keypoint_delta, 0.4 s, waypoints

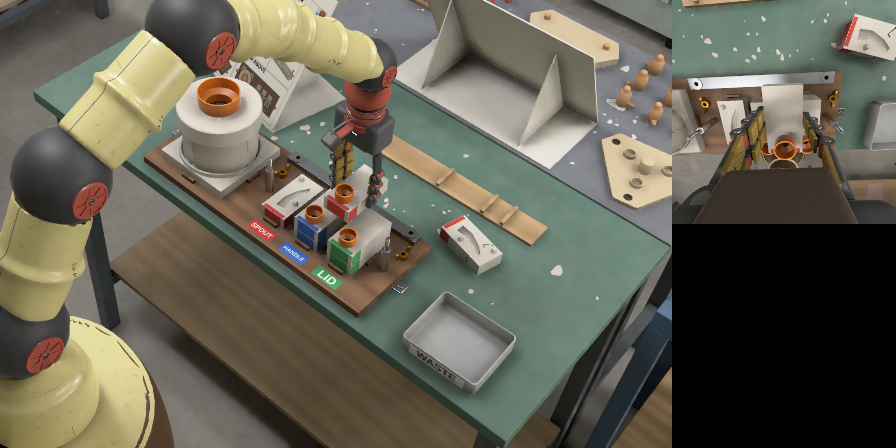R 109 1206 1155, 0 100 0, 75 0 -66, 55. Camera 1316, 5 75 66, 100 -6 0

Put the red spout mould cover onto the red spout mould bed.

R394494546507500494492500507
